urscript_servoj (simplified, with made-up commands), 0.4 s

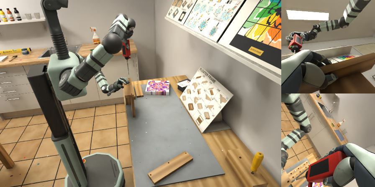R joints 130 18 86 83 50 -48 -85, 431 59 466, -1 9 -100, -5 99 9, 31, tips -7 17 101, 19 56 104, 5 65 105, -14 61 101. L joints 44 39 76 108 -60 -28 -126, 393 -21 232, 44 -90 -3, -5 1 -100, 12, tips 12 -27 104, 19 -51 105, 2 -52 105, -11 -53 102. Torso joints 834. Base. Camera 154 -1069 816, 26 81 -53, 94 -35 -7
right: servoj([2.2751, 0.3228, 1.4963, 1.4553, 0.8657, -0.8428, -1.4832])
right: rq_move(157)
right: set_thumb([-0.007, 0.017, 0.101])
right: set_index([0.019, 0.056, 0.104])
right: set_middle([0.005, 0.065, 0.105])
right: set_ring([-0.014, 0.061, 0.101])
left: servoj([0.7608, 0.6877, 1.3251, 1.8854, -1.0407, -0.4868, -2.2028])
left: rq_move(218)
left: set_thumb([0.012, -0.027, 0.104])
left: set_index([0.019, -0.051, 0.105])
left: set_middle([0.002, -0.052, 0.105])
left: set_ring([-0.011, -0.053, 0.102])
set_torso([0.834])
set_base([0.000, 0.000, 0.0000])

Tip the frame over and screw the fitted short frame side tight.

right: servoj([2.2778, 0.3253, 1.4954, 1.4556, 0.8664, -0.8456, -1.4843])
right: rq_move(204)
right: set_thumb([0.015, 0.065, 0.078])
right: set_index([0.017, 0.032, 0.093])
right: set_middle([0.004, 0.043, 0.097])
right: set_ring([-0.011, 0.053, 0.099])
left: servoj([0.7606, 0.6881, 1.3245, 1.8809, -1.0365, -0.4830, -2.1962])
left: rq_move(255)
left: set_thumb([0.015, -0.059, 0.088])
left: set_index([0.017, -0.032, 0.096])
left: set_middle([0.003, -0.041, 0.100])
left: set_ring([-0.011, -0.049, 0.101])
set_base([0.000, 0.000, -0.0002])
